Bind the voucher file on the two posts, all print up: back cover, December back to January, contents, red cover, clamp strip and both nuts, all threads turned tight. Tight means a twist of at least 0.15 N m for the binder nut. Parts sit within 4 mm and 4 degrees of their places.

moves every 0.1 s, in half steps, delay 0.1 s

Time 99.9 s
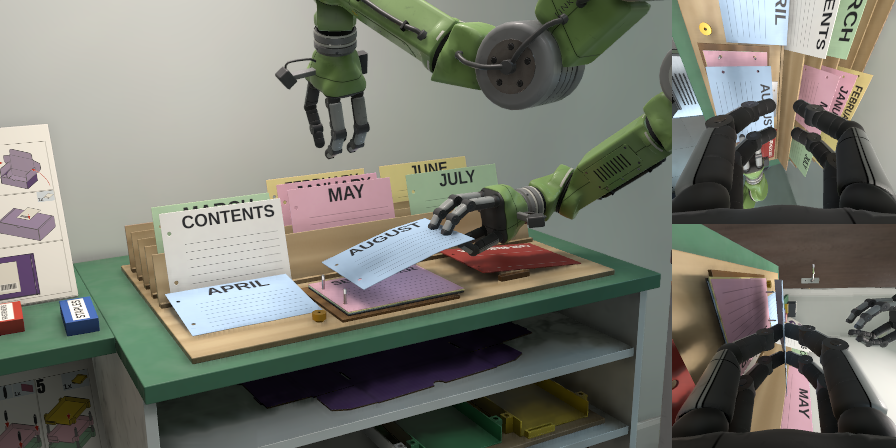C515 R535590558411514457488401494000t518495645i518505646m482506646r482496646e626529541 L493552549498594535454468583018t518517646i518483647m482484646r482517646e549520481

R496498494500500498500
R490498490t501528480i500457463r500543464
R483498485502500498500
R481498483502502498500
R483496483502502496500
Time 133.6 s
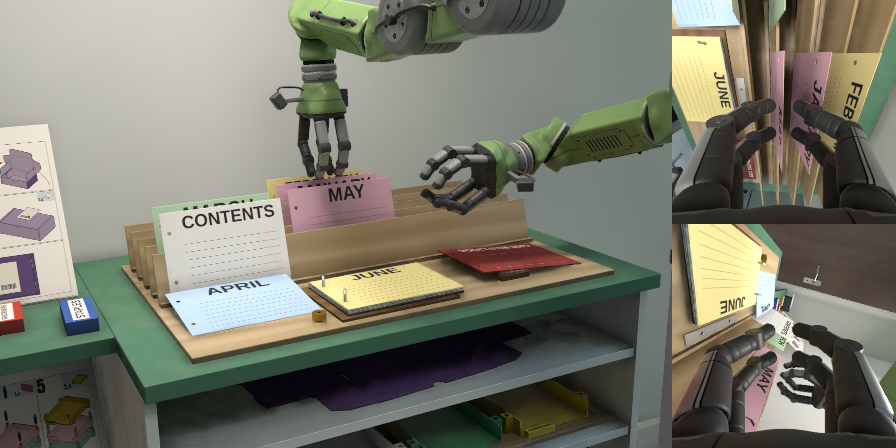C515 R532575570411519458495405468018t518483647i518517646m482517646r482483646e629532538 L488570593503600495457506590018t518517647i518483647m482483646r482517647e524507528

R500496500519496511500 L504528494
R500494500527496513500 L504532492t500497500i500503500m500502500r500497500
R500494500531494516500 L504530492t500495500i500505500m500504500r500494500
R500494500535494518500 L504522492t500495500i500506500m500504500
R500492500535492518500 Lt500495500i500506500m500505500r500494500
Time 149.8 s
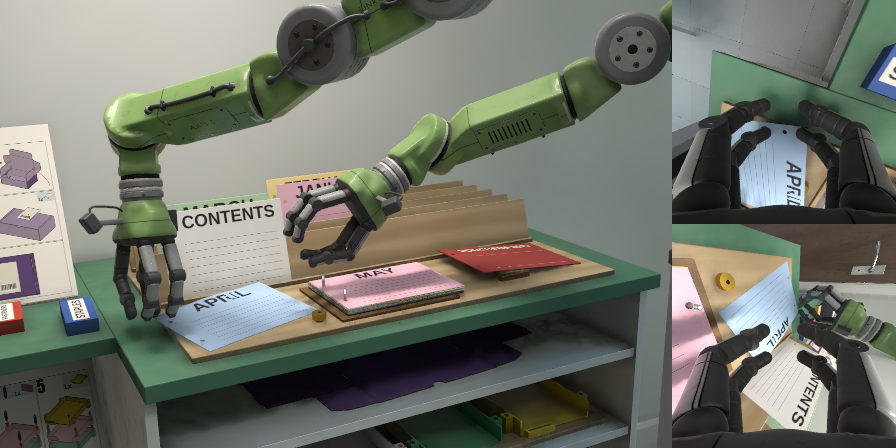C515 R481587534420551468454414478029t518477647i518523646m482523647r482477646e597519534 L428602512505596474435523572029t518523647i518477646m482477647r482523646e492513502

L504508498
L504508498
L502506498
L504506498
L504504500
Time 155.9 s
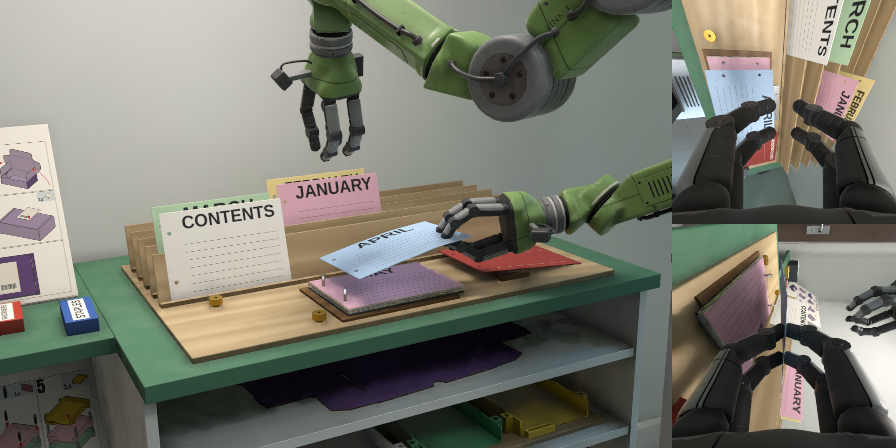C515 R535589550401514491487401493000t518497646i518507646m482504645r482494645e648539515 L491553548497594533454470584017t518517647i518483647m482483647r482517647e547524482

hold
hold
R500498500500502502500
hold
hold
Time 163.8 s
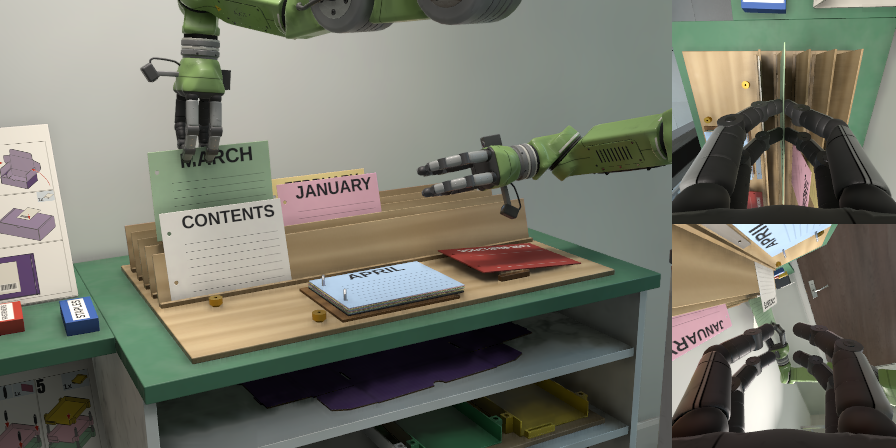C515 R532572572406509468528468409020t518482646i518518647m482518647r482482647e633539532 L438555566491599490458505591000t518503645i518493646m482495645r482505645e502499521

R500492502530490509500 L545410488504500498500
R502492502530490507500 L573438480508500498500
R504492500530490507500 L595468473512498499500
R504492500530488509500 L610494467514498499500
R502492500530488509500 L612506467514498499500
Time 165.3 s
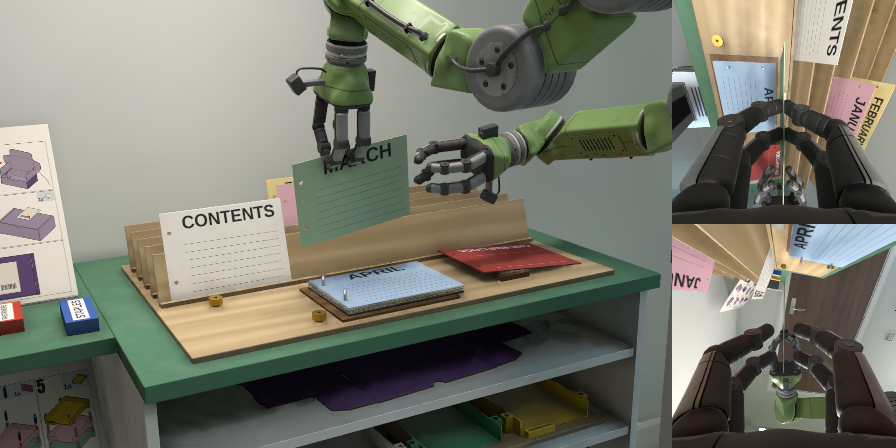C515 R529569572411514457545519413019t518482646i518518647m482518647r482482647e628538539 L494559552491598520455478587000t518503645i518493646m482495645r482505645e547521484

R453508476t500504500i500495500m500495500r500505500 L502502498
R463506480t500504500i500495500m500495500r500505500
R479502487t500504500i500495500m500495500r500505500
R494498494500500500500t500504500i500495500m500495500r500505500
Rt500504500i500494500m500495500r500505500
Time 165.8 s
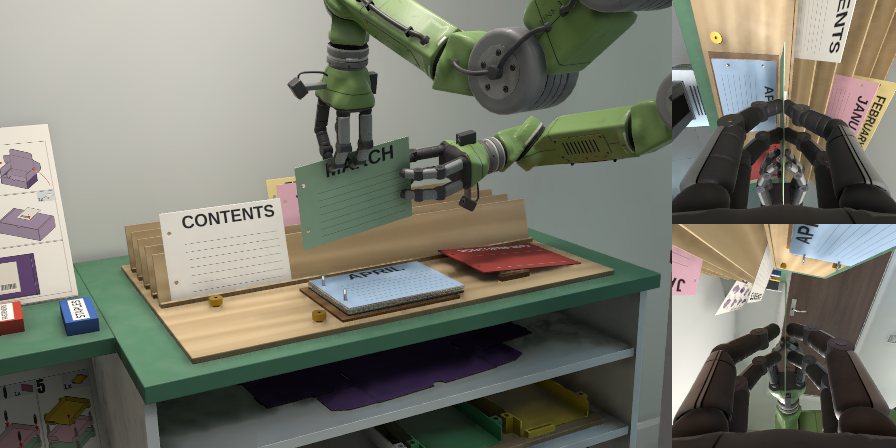C515 R520571568411514457545519413005t518489646i518510647m482510647r482490647e625538539 L495559552492597521455478587000t518503645i518493646m482495645r482505645e548522483

Rt500504500i500495500m500495500r500505500
Rt500504500m500496500r500504500
Rt500506497i500490495m500490495r500510495 Lt500484491i500525486m500524487r500476486
Rt500518490i500472483m500473483r500528483 Lt500500501i500501500m500501500r500499500
Rt500528481i500459467m500459468r500541468 Lt500501500i500499500m500499500r500501500
Rt500531478i500456463m500457464r500543463 Lt500501499m500499499
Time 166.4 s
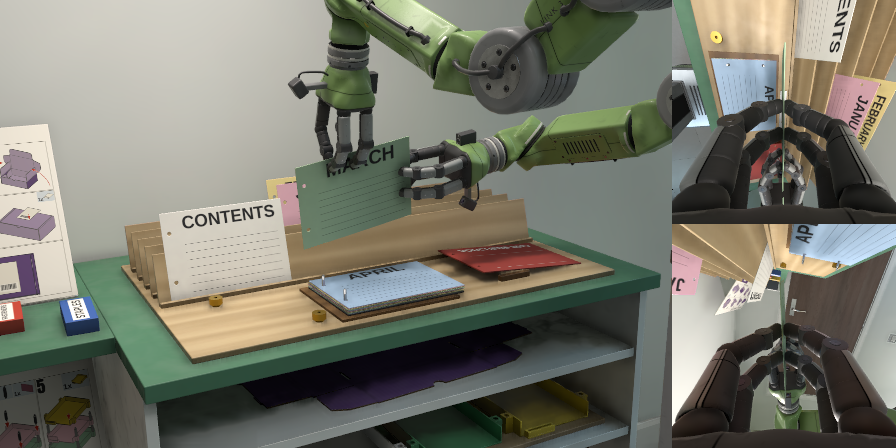C515 R520571568411514457545519413000t518494646i518505646m482506646r482494646e625538540 L495559552492597521455478587000t518505646i518493646m482494646r482506646e548522483

Ri500457464 Lt500501499i500499499m500499499r500501499
Rt500529479r500542464 Lt500502499i500498499m500498499r500502499
Rr500542465 Lt500508500i500493500m500493500r500507500
Lm500493501r500508501
Li500496501m500496501r500506501
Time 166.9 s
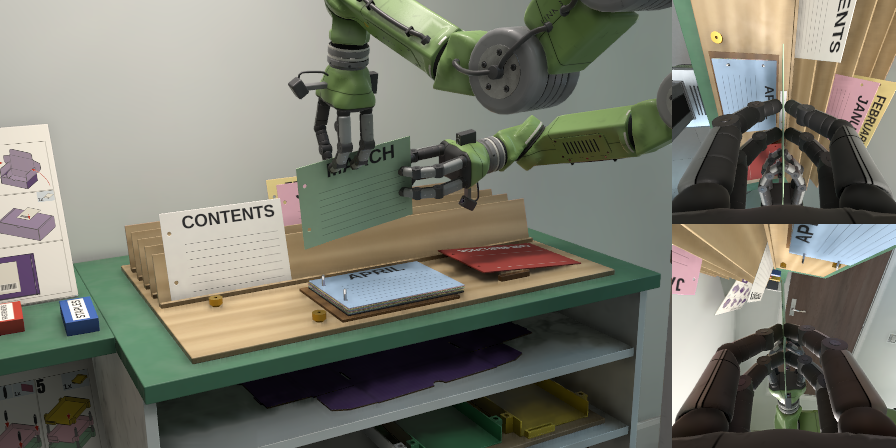C515 R520571568411514457545519413000t518495645i518505646m482505646r482495646e625538539 L495559552492597521455478587004t518509646i518489646m482490645r482509645e548522483

Lt500502501
L502490496t500503500i500498500m500498500r500503500
L504476494t500502500
R500498498492502496500 L500466490506500498500
R500500498477504489500 L495466488516502493500
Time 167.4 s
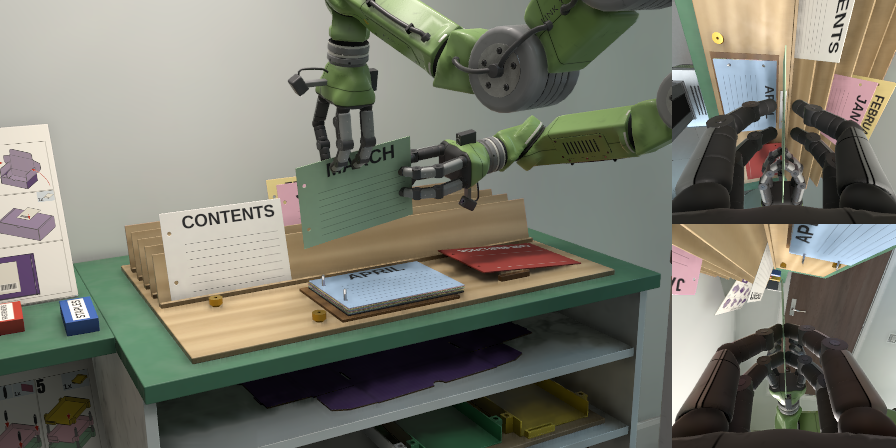C515 R520571568411514457545519413000t518495645i518505646m482505646r482495646e625538540 L495557551491597521455478587016t518516646i518484646m482484646r482516646e548521483

R502500498453506478500 L489474487522502491500
R502500498426512464500 L490484492520502493500
R502498498408514456500 L494492496512500495500
R502498498400516453500
R502498500404516453500 L500498498502500500500
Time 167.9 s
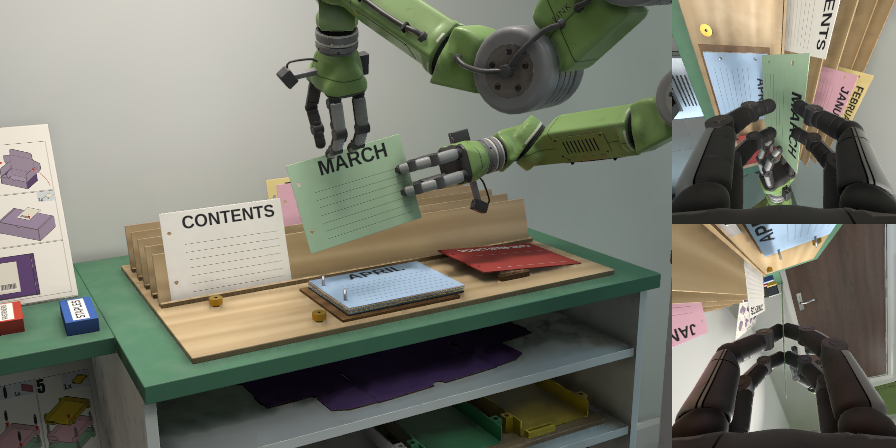C515 R520571568411514457539475411000t518495645i518505646m482505646r482495646e624537540 L493552550497594534455468583017t518516646i518483646m482484646r482517646e549521481

R502500500410514458500
R506504496432510467500
R512512493459506480500
R521524487475504489500
R529534481475504489500
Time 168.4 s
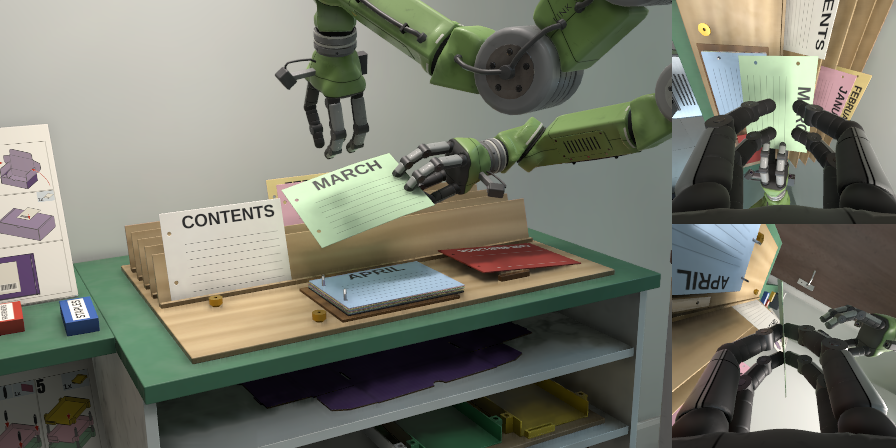C515 R521571567411514457509413452000t518495645i518505646m482505646r482495646e624535540 L493552550497594535455467583017t518516646i518483646m482484646r482517646e549522481

R535544476471504487500
R539548474469504484500
R539548474469504484500
R539548474469504484500 L502498500
R533540478473504489500
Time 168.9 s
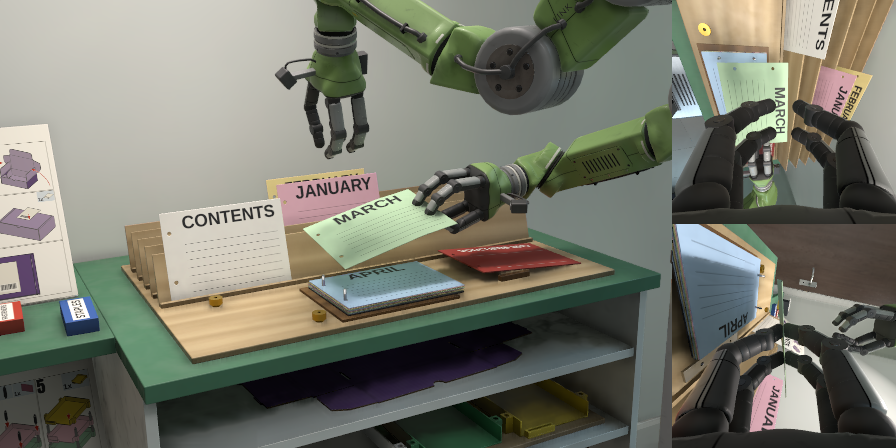C515 R529583562411514456495403478000t518495645i518505646m482505646r482495646e628537536 L493552550497594535455467583017t518516646i518483646m482484646r482517646e549522481

R525530483480504491500
R514518491488502493500
R508508494
hold
hold
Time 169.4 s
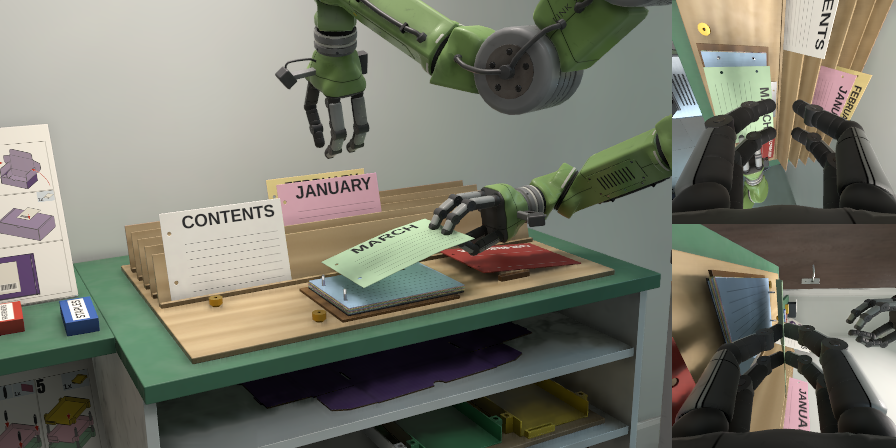C515 R535590558411514456487401494000t518495645i518505646m482505646r482495646e630538535 L493552550497594535455467583017t518516646i518483646m482484646r482517646e549522481

hold
hold
R496498496
R490498492502502498500
R483498485502502496500
R481496481502502496500
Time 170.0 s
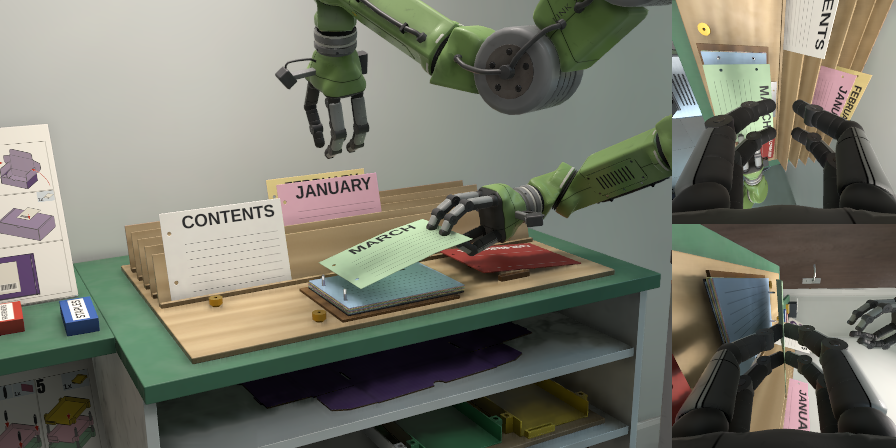C515 R533590557411515457486401493000t518495645i518505646m482505646r482495646e630538534 L493552550497594535455467583017t518516646i518483646m482484646r482517646e549522481

R483496483502502496500
R489498487
R494506492
R498512498
R500514500
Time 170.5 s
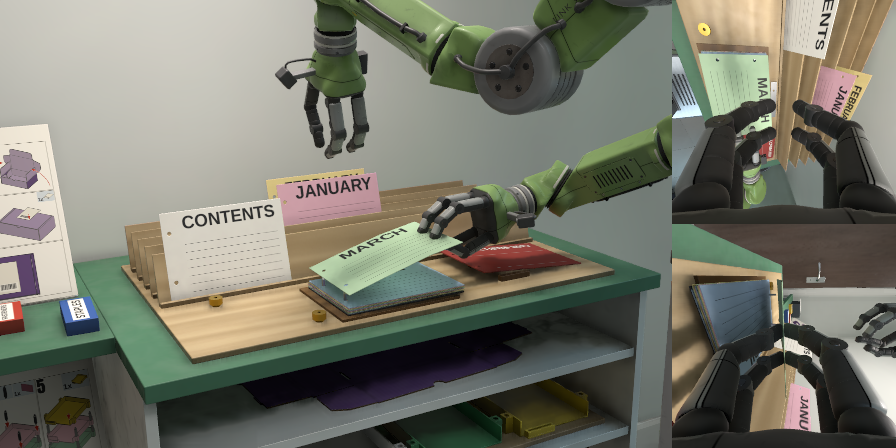C515 R530591554411518458484402492000t518495645i518505646m482505646r482495646e630538533 L493552550497594535455467583017t518516646i518483646m482484646r482517646e549522481

R502510500
R502506500
R502506500
R502506500
R502506500
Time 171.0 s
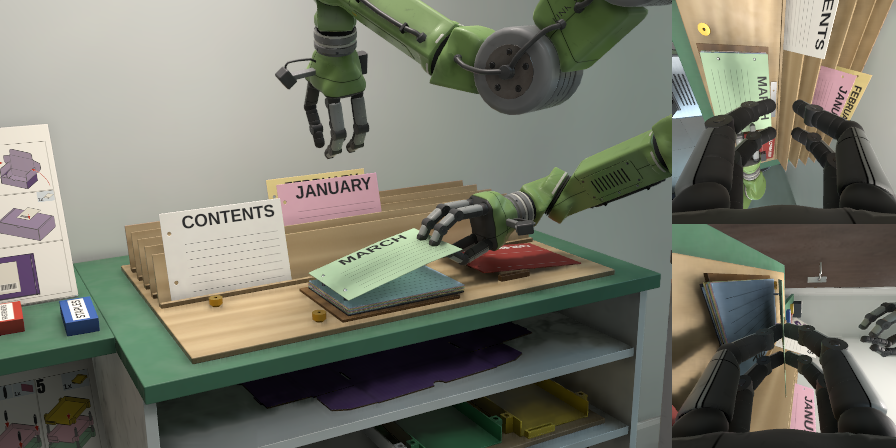C515 R530593555411518458484402492000t518495645i518505646m482505646r482495646e629538534 L493552550497594535455467583017t518516646i518483646m482484646r482517646e549522481

R502504500
hold
hold
hold
Rt500515492i500475485m500475485r500524486 L500502510498500500500
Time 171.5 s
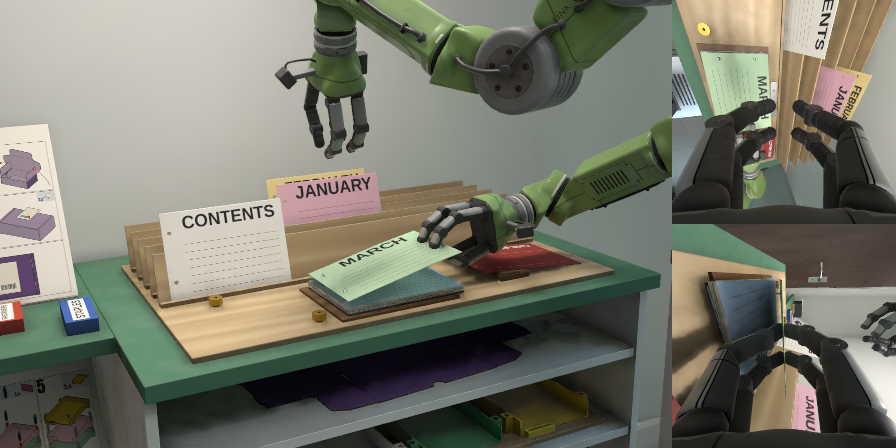C515 R530594555411518458484402492000t518495645i518505646m482505646r482495646e628539535 L493552550497594535455467583017t518516646i518483646m482484646r482517646e549522481

R502500498t500500501i500499500m500499500r500501500 L497506524
R502502498t500499500i500501500m500501500r500499500 L492512548494500500500
Rt500499500i500501500m500501500r500499500 L485518569492500502500
R502502500t500499499i500501499m500501499r500499499 L478524589492500504500
R502502500500500498500t500498499i500502499m500502499r500498499 L477526599492502504500
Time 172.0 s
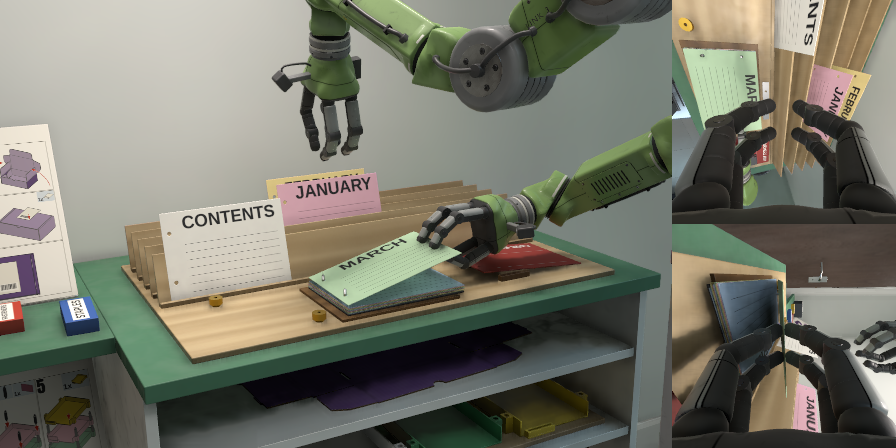C515 R530594555411518458484402492000t518492646i518507647m482508647r482492647e628539535 L490555561497595531455472584017t518516646i518483646m482484646r482517646e543522487

R502502498502500496500t500491500i500510500m500509500r500491500 L477526605492502504500
R502500498504500492500t500491500r500491500 L477526605492500504500
R504498498509500484500t500494501 L477526603492500504500
R506498500511500477500i500503500 L477524603492500504500
R514498503511500479500 L477524603492500504500
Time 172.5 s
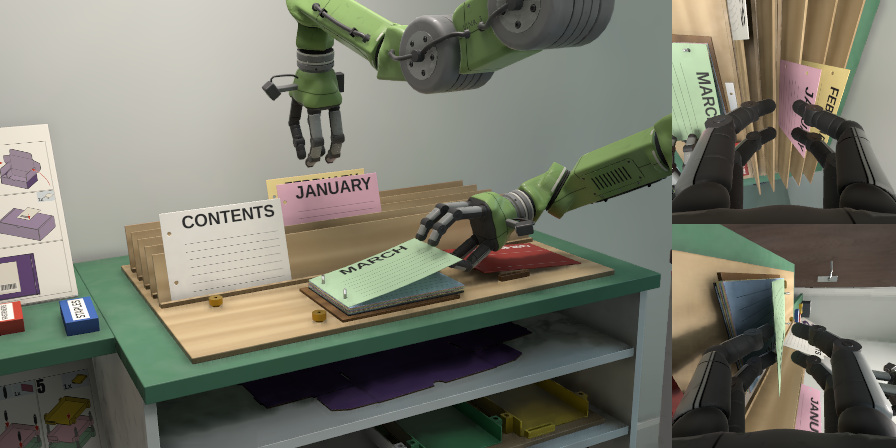C515 R530595555413527459476404488018t518483646i518517647m482516646r482483646e630538533 L483563588496598522456479587017t518516646i518483646m482484646r482517646e530518509

R522496509507500486500 L477526601492500504500
R529492517504498496500 L477526595494500504500
R531482526506498506500 L480522585496500504500
R516456537509496518500 L487514561498500504500
R498434542513494527500 L494506536498500502500
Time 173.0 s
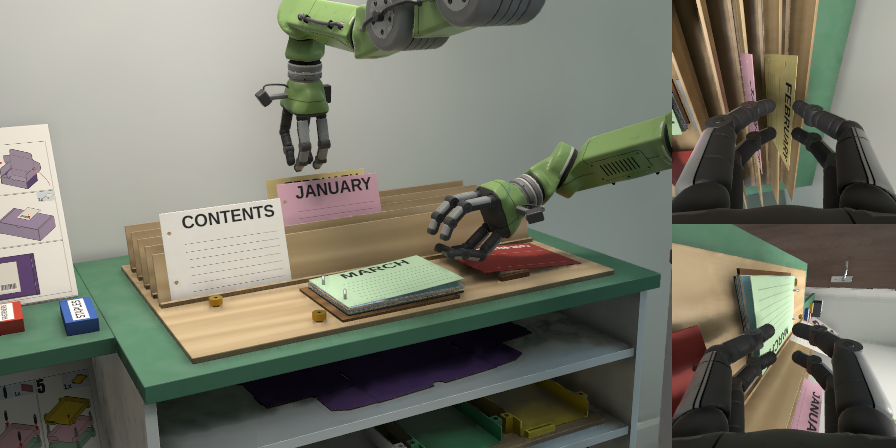C515 R536593559415534461470406482018t518483646i518517646m482517647r482483646e633537530 L477570612494599514456485589017t518516646i518483646m482484646r482517646e520506534

R486422543517492531500 L497502514
R486428539517492531500
R488446531511494523500
R493466520507496514500
R498484508
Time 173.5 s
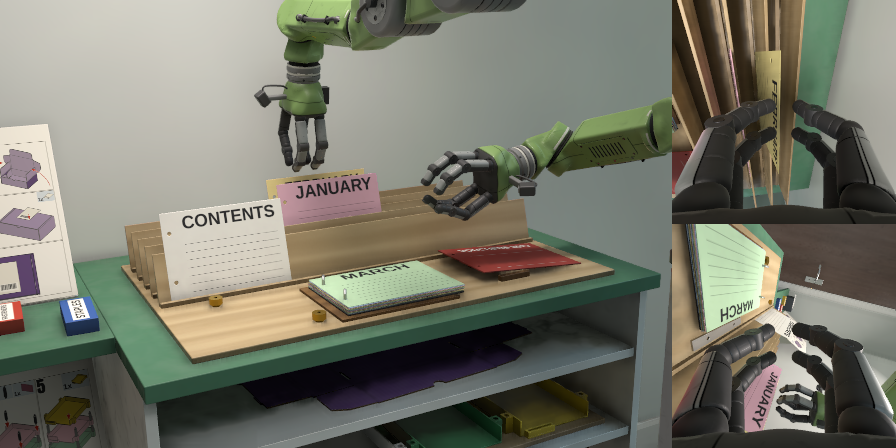C515 R533577569411519459494405470018t518483646i518517646m482517647r482483646e630536536 L477570615494599513457486589017t518516646i518483646m482484646r482517646e518501539

hold
hold
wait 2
R502498496
L502498498
hold
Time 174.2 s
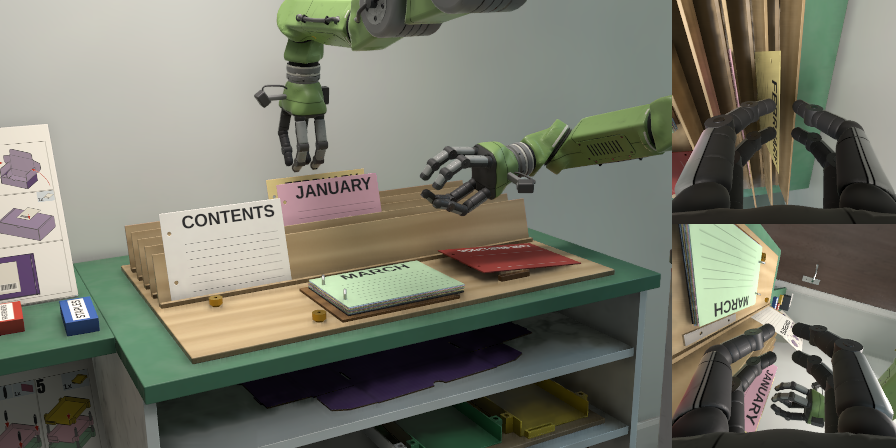C515 R533575570411518458496405469018t518483646i518517646m482517647r482483646e630536537 L477570615494599513457485589017t518516646i518483646m482484646r482517646e518502539

hold
R500498498502500502500t500499500i500501500m500501500r500499500 L502506496
R500498498504500504500 L504516494
R500498498510498504500 L504526494
R502496500514496507500 L504532494t500498500i500502500m500502500r500498500
R502494500520496509500 L504530494t500496500i500504500m500504500r500496500
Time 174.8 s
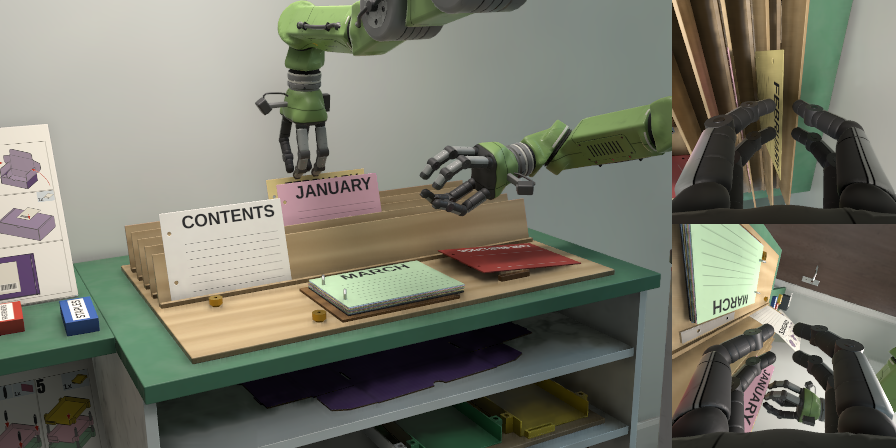C515 R532575570411518458498407465020t518482646i518518646m482518647r482482646e630536537 L477574615494599513457486589017t518516646i518483646m482484646r482517646e518503539

R502496500521496511500 L504522494r500496500
R500496500525496513500 L502510494t500496500i500504500m500504500r500496500
R500494500525496513500 L502502494t500496500i500504500m500504500r500496500
R500494500525496513500 L504498494t500496500i500504500m500504500r500496500
R502494500525494513500 L506496492t500496500i500504500m500504500r500496500
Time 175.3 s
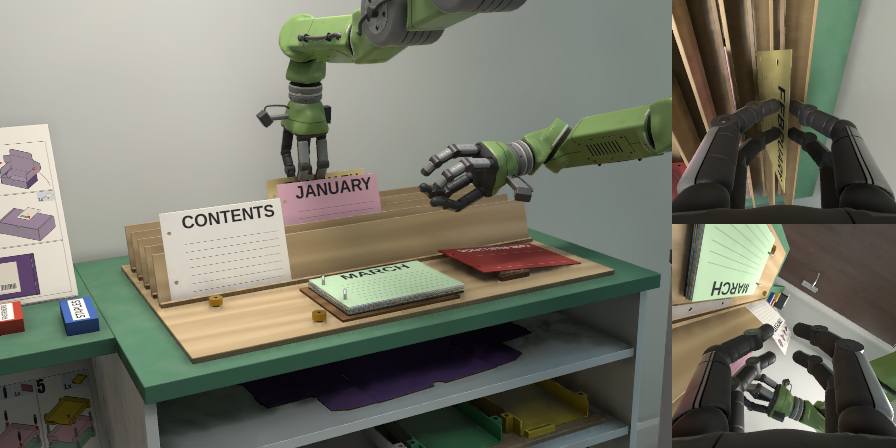C515 R532574570411517459508415448020t518482646i518518646m482518647r482482646e630536537 L477579614494599513456485589007t518511646i518488646m482489646r482512646e519505538

R502494500525494513500 L506496490t500496500i500504500m500504500r500495500
R500494500525496511500 L504496490t500496500i500504500m500504500r500495500
R500496500525496511500 L504486492t500501500i500499500m500504500r500495500
R500496500525496513500 L504472492t500489494i500518491m500517491r500483491
R500494502525496513500 L504446492t500477485i500535477m500533477r500467477
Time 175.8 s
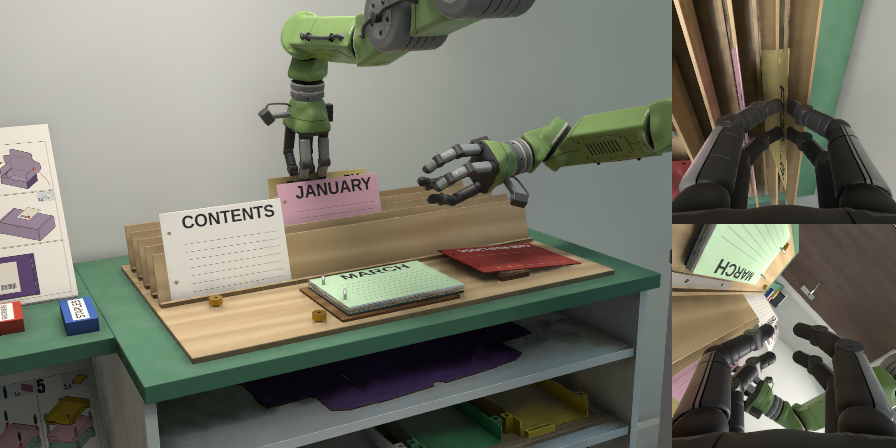C515 R532573571411516458521432430020t518482646i518518646m482518647r482482646e630537537 L478577612494599513456485589000t518507646i518491647m482493647r482507647e520506537

R502494500525496513500 L504426490t500469478i500543465m500543464r500458464
R502494500525494513500 L504408490i500541467r500459466
R502494500525494513500 L504398490m500541466
R500494500525496511500 L504392492500500500500
R500494500525496511500e500502500 L504390490e498448502
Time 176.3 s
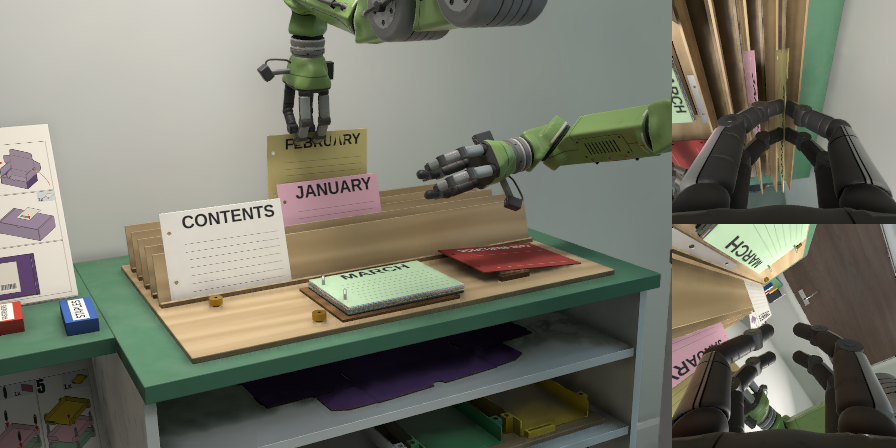C515 R532572571411515458531452418020t518482646i518518646m482518647r482482646e629537538 L479556610493599514457485589000t518505645i518494645m482495645r482505645e521503534

R500496500525496513500 L510406464500500498500
R500494500525496513500 L517430431502500498500
R502494498525496513500 L523462403504500496500
R502494498527494511500 L525484389504500494500
R500496498525494511500 L528498383504500494500
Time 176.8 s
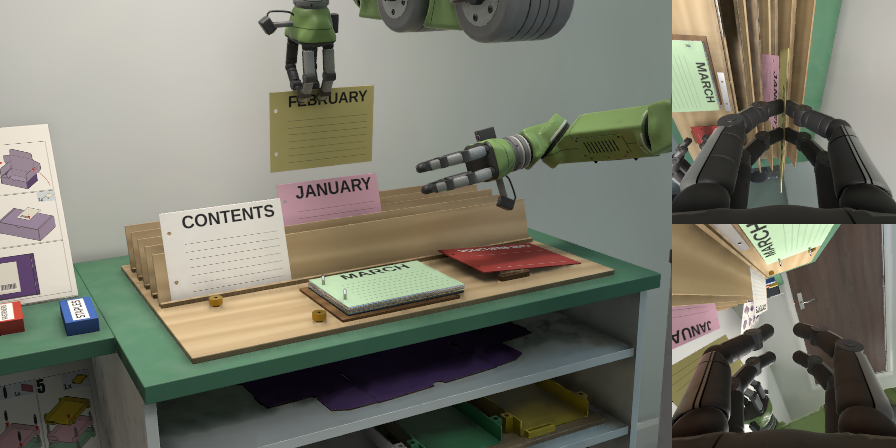C515 R532571572410514458538473411020t518482646i518518646m482518647r482482646e630538537 L482539599494598517456482588000t518505645i518494645m482495645r482505645e524500525

R500494500525496513500 L527502387504500494500
R500494502525496513500 L525508393502500494500
R500494504525496513500 L525516403502500494500
R500496502525496511500e498498504 L522528419502500496500e531536437
R502496500523496511500 L517536435502500496500
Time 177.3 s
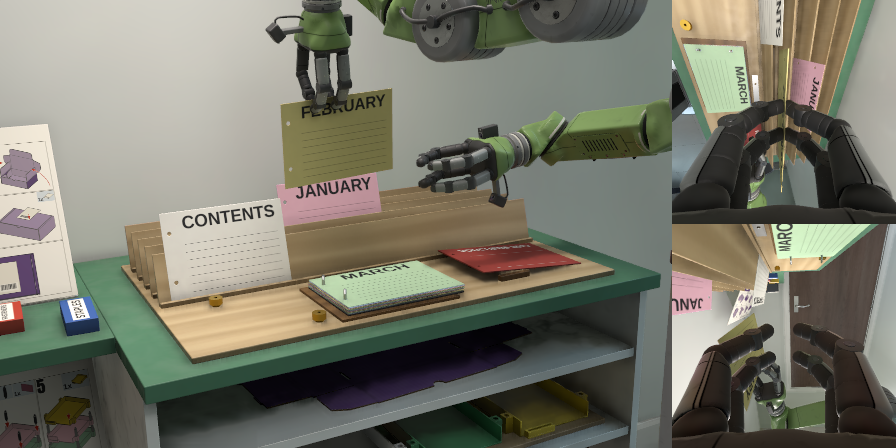C515 R531570572411514457543501410020t518482646i518518646m482518647r482482646e629538538 L489540570498597522455479587000t518505645i518494645m482495645r482505645e533508502

R502496500521496511500 L512542449
R500496500518496509500 L510542458500500498500
R500498500512498505500 L510542464502500498500
R500498500506498502500 L510540464502500496500
L510540464
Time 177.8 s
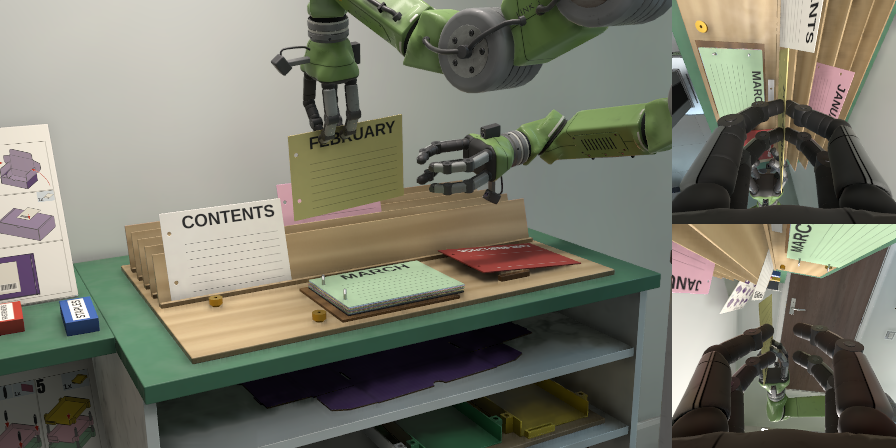C515 R531569573411514457545518413020t518482646i518518646m482518647r482482646e629538539 L492551558500597524455478587000t518505645i518494645m482495645r482505645e540516491

R500498498 L510538464502500498500
R492500494 L510532468
R481500487t500502500i500498500m500497500r500502500 L505524476502500498500
R465504480t500504500i500495500m500495500r500504500 L505514486
R453508476t500504500m500495500
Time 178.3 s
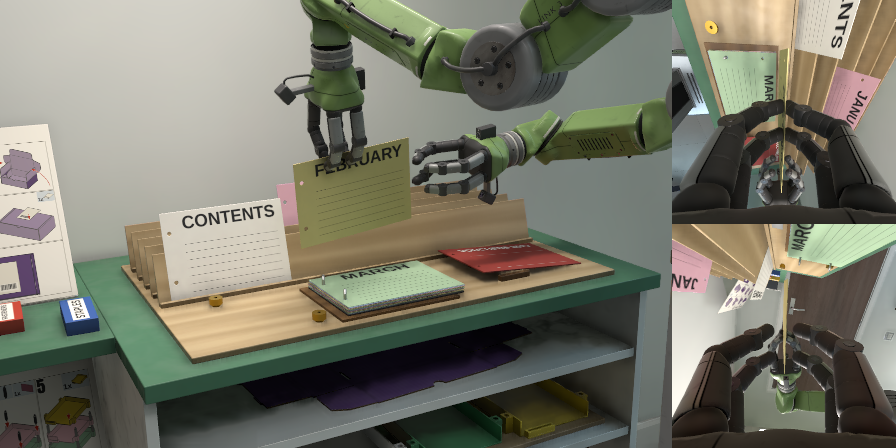C515 R528569571411514456546519413018t518483646i518517646m482517647r482483646e628538539 L493559551503597526454478586000t518505645i518494645m482495645r482505645e545521484

R457506478t500504500i500495500m500495500r500504500
R471502483t500504500i500495500m500495500r500504500
R486502489t500504500i500495500m500495500r500504500
Rt500504500i500495500m500495500r500504500
Rt500504500i500495500m500495500r500504500
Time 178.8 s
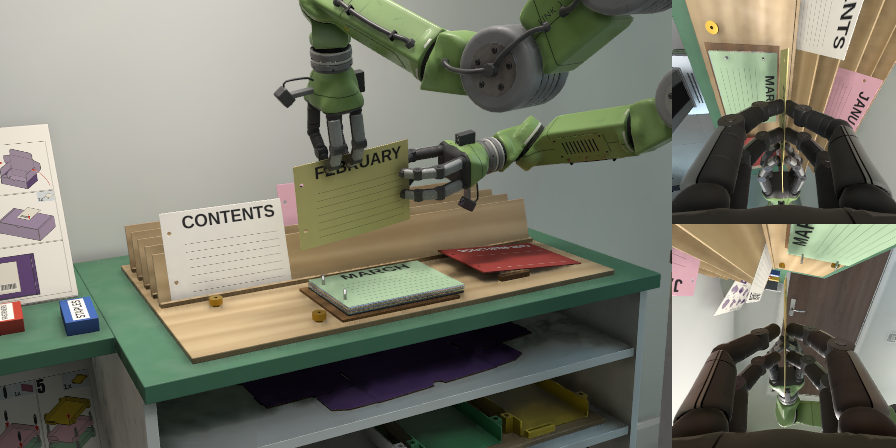C515 R520571567411514456546518413005t518489646i518510647m482510647r482488646e624537540 L493559551503597526454478586000t518505645i518494645m482495645r482505645e546521484

Rt500504500i500495500m500496500r500504500
Rt500504500r500504500 Lt501471480i500540468
Rt500505498i500491496m500491496r500507497
R502498500t500518489i500473483m500473483r500525485
R502498502t500528480i500459468m500459468r500539471
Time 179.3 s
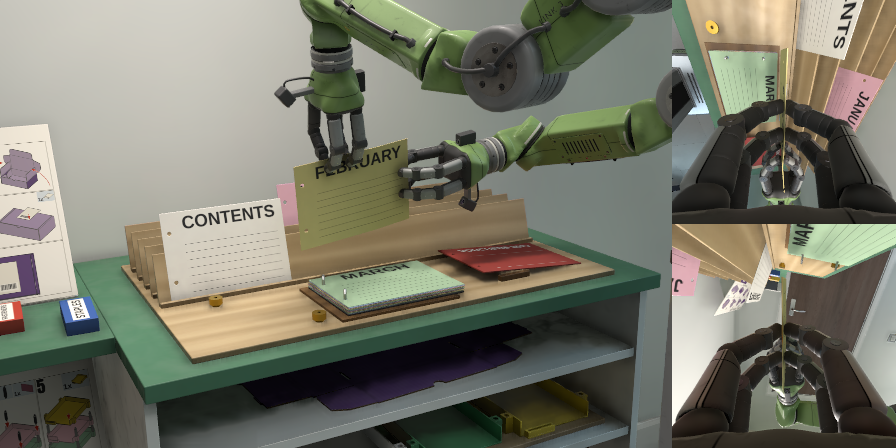C515 R520571567411514456546518413000t518493647i518506647m482505647r482492646e624537540 L494559551503597526454478586000t518505645i518494645m482495645r482505645e546521484

Rt500531477i500457463m500457463r500542466
R502498500t501530478i500457464 L500498498
Rt501530479r500541467
hold
Rt500529479 Lt500484492i500523487m500524486r500477486
Lt500500499i500501500m500501500r500499500
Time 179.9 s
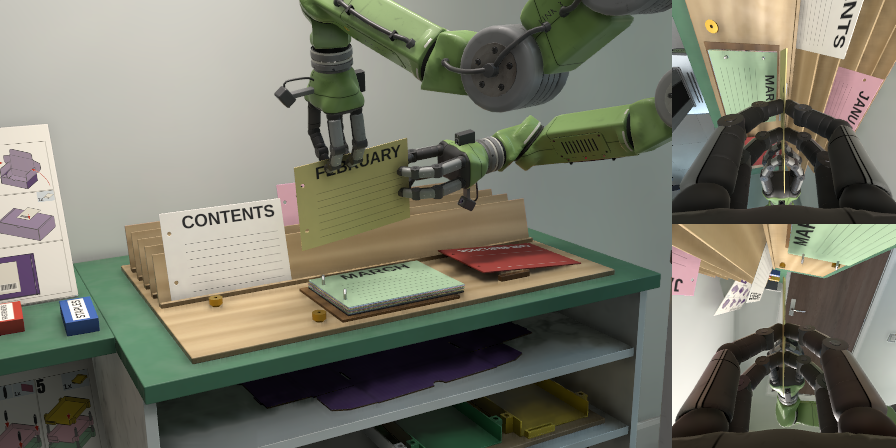C515 R520571567411514456546518413000t519495645i518505646m482504646r482494645e624537540 L494559551503597526454478586000t518505645i518494645m482495645r482505645e546521484

Lt500501500i500499500m500499500r500501500
Lt500501500i500499500m500499500r500501500
Lt500501499i500499499m500499499r500501499
Lt500502499i500498499m500498499r500502499
Lt500506500i500494500m500494500r500507500
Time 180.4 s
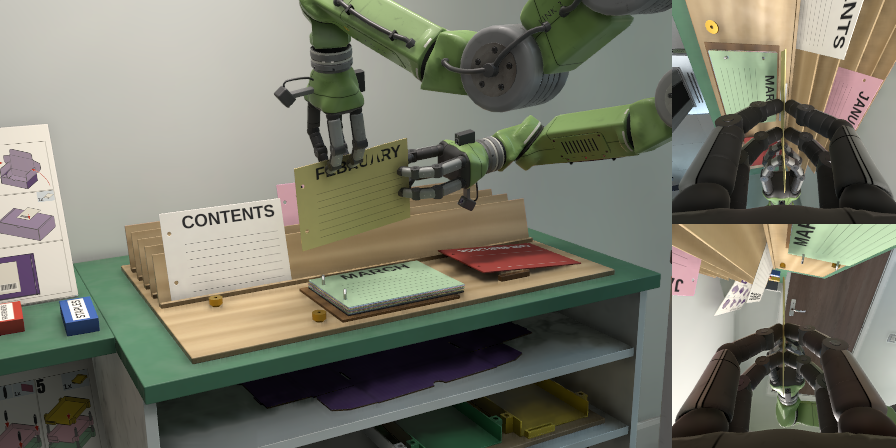C515 R520571567411514456546518413000t518495645i518505646m482504646r482494645e624537540 L494559551503597526454478586000t518508645i518492646m482492646r482508646e546521484

Lt500506501m500494501r500507501
Lr500505501
Lt500502501i500498501
L502492496t500503501i500497501m500497501r500503501
L502480494
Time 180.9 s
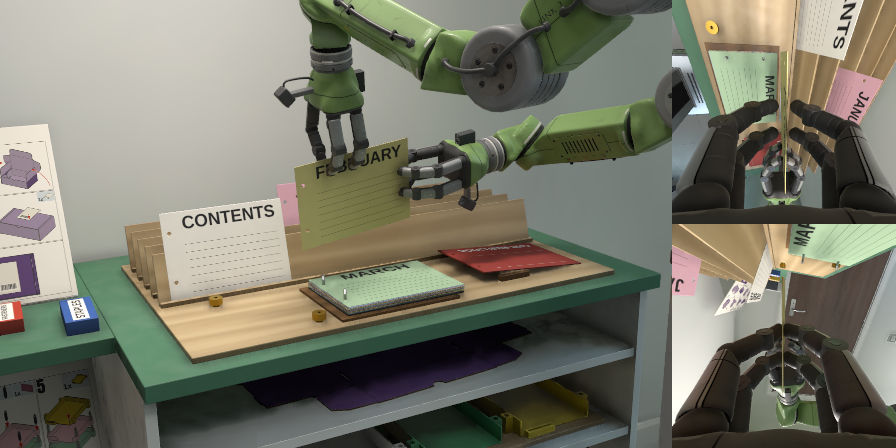C515 R520571567411514456546518413000t518495645i518505646m482504646r482494645e624537540 L493559551503597526454478586012t518514646i518486646m482486646r482514646e546521484

R502498498492502498500 L500470492504500502500r500502500
R502498498478504491500 L500464490510498506500t500501500
R502498498453508478500 L500470492514498507500i500499500m500499500
R502498498426512464500 L500480496514498507500
R502500498406514455500 L500490498
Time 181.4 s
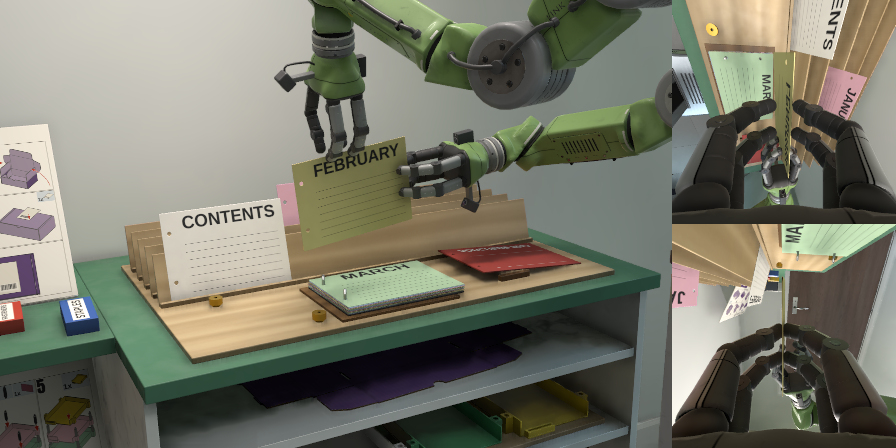C515 R520571568411514457544501410000t518495645i518505646m482504646r482494645e624537540 L493553550500595531454472584017t518517646i518484647m482484647r482517646e548520482

R502500500400516451500 L502496498504500502500
R502500500404514453500
R502498498412514458500
R506502496432510467500
R512512493459506480500
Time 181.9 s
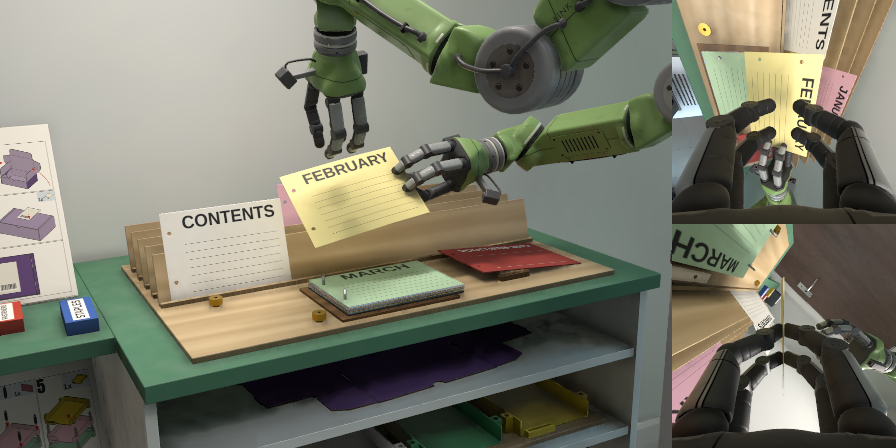C515 R520571568411514457517422440000t518495645i518505646m482504646r482494645e624535540 L493552550497594535455468583017t518517646i518483647m482483647r482517646e549521481

R521524487475504489500
R529536479475504489500
R537544476471504487500
R539548476469506484500
R539548476469506484500
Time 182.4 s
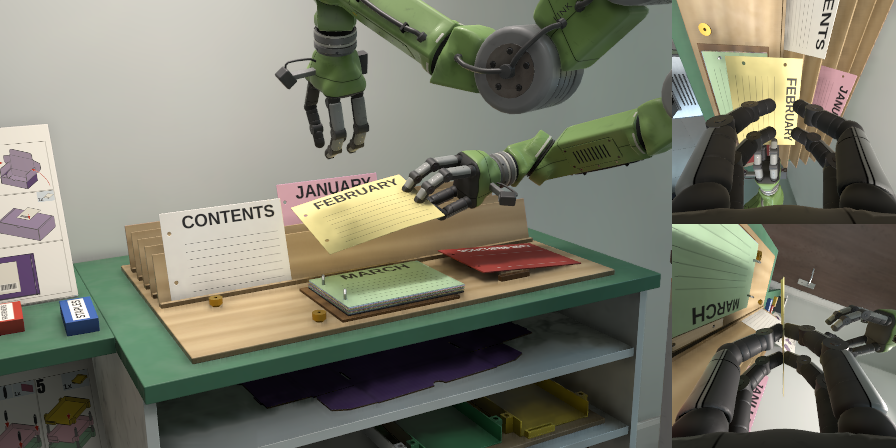C515 R525578564411514456501406467000t518495645i518505646m482504646r482494645e626536538 L493552549497594535455468583017t518517646i518483647m482483647r482517646e549521481

R537548474469504484500
R533540478473504487500
R525530483480504491500
R517518489488502495500
hold
